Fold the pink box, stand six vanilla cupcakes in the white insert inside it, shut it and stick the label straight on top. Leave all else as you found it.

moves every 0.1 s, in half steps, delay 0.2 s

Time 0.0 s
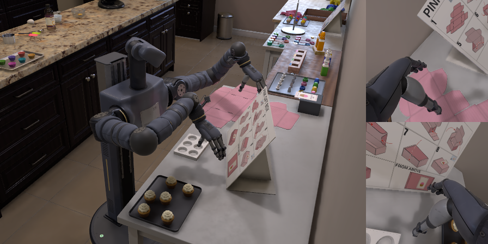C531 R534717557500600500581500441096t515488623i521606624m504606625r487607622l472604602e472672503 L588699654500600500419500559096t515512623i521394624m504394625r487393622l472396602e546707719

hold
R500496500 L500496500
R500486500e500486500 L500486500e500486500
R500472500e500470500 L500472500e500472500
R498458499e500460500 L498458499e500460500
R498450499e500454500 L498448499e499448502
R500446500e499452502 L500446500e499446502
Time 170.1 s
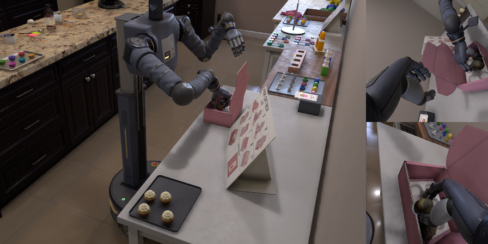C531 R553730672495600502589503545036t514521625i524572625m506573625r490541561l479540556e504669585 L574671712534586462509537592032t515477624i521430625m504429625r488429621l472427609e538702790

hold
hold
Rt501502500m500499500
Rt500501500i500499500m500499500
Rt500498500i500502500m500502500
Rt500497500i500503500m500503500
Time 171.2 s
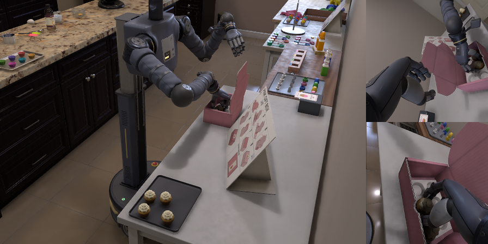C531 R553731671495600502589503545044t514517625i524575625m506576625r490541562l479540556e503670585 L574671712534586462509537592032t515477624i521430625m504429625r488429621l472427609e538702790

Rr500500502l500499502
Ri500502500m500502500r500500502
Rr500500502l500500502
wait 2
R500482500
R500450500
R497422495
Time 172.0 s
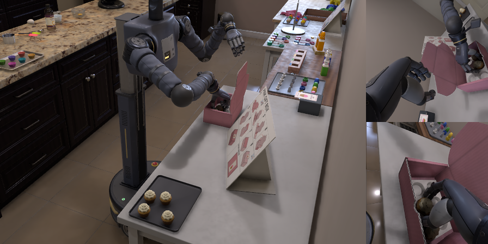C531 R553730671495600502589503545048t515515625i524578625m506578625r490541566l479539560e504669585 L574671712534586462509537592032t515477624i521430625m504429625r488429621l472427609e538702790

R488408484
R479420466499506503500e481444469
R473450444498514508500e464458461
R468476426497520511500e449468456
R464486414497520511500
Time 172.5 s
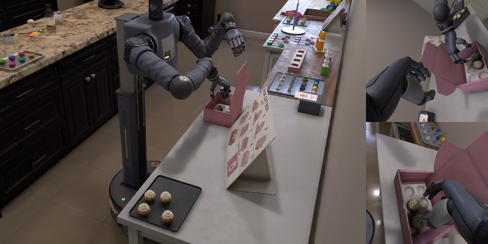C531 R550712666495600502591504542048t515515625i524578625m506578625r490541566l479539560e502659580 L574671712534586462509538592032t515477624i521430625m504429625r488429621l472427609e538702790

R461486409497520511500
R459486403497520511500
R457488400496520509500
R456490398496520509500e397474462
R458492397497520511500
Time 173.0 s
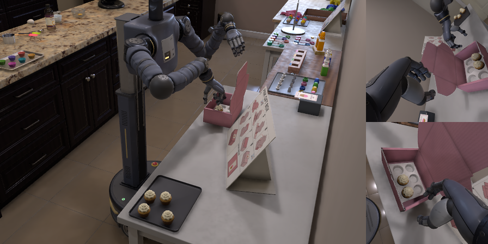C531 R539707642485599501596514524048t515515625i524578625m506578625r490541566l479539560e483653568 L574671712534586462509538592032t515477624i521430625m504429625r488429621l472427609e538702790

R458494397497520511500
R457496400498522508500t500499500i500502500m500501500
R457498400498522504500
R455502401499522498500m500501500
R454504399500522496500
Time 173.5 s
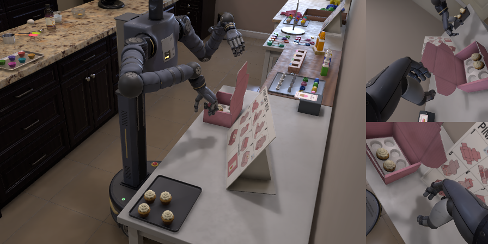C531 R527706615478597503597522504049t515515625i524579625m506579625r490541566l479539560e455648561 L574671712534586462509538592032t515477624i521430625m504429625r488429621l472427609e537702790

R453504397499522494500
R453504397497522495500
R455504396498522497500
R455504396500522496500
R454506394500522496500
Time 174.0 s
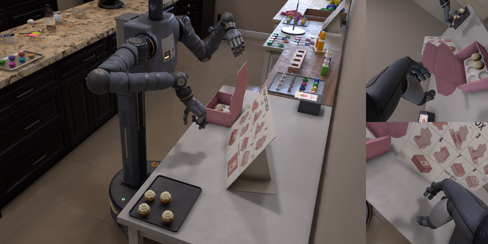C531 R514707585484598507597517482050t515514625i524580625m506579625r490541566l479539560e421646566 L574671712534586462509538592032t515477624i521430625m504429625r488429621l472427609e537702790

R452506396500522496500e440496528
R452506396499522494500e450498526
R452506396499522494500e460498522
R455506396500524496500t500498500i500502500m500502500e472500515
R453508397500524496500
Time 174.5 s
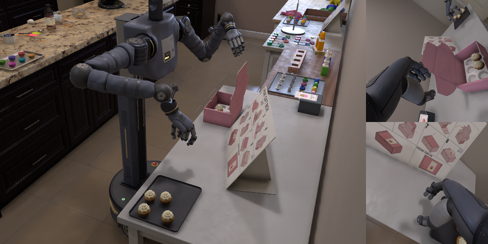C531 R503708560490599509593513465050t515514625i524580625m506579625r490541566l479539560e408645572 L574671712534586462509537592032t515477624i521430625m504429625r488429621l472427609e538702790

R453508397497522495500
R453508397498522497500
R454508399500522496500
R455510401499522494500
R455512401499522494500
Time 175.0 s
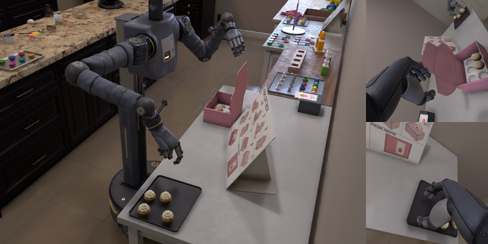C531 R490710529497599511582509444054t515513625i524581625m506581625r490541566l479539560e403644575 L574671712534586462509538592032t515477624i521430625m504429625r488429621l472427609e538702790

R457512402498522497500
R458510404498522497500t500499500m500501500
R457512407500522496500
R459522410500520496500
R462540415498514497500
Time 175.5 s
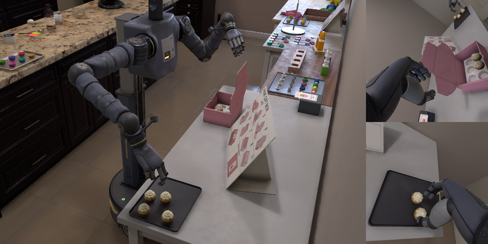C531 R479713506503599511571505430054t515512625i524581625m506582625r490541566l479539560e406645573 L574671712534586462509538592032t515477624i521430625m504429625r488429621l472427609e538702790

R473538437
R486520469
hold
R499498503
hold
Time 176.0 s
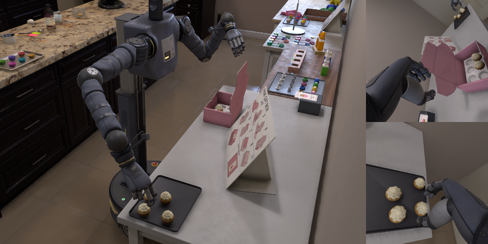C531 R472720490506599510565504424055t515512625i524581625m506582625r490541566l479539560e416647568 L574671712534586462509537592032t515477624i521430625m504429625r488429621l472427609e538702790

hold
R500524488
R497544480
R498552485498502501500
R499548494498502501500t500504500i499496500m500496500
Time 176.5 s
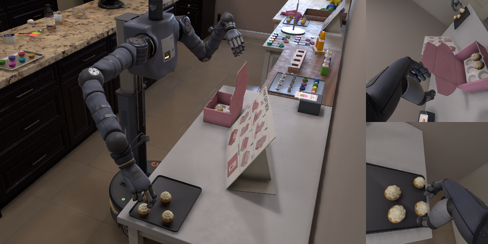C531 R472723489506599510565503424055t515512625i524581625m506582625r490541566l479539560e417647567 L574671712534586462509538592032t515477624i521430625m504429625r488429621l472427609e538702790

R499534498t500512500i500488500m500488500
R500520500m500488500
R500508500t500503499i500499500m500499499l500500499
Rt500502499i499501500m500501499r500500498l500500498
R501504502r500500497l500500497
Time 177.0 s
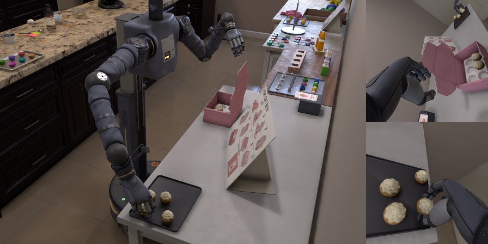C531 R472732487506599509565503424040t515519625i524573625m506574626r490541566l479539559e423650565 L574671712534586462509538592032t515477624i521430625m504429625r488429621l472427609e538702790

Rt500503500i500497500m500497500
hold
Rt500503500r500500499
hold
Rm500499500l501501499
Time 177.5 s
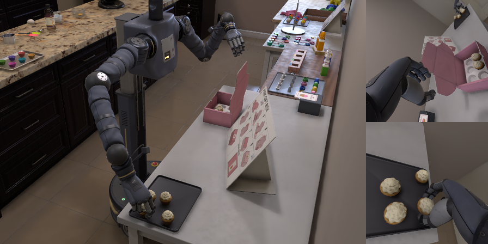C531 R472733487506599509565503424039t515519624i524573626m506574625r490540563l478539557e423650565 L574671712534586462509537592032t515477624i521430625m504429625r488429621l472427609e538702790

R500496500
R500468500t501504500m500498500
R502438503
R505416516502498499500
R512414530t500504499i500497499m500497499
R519438547501492502500e456494520
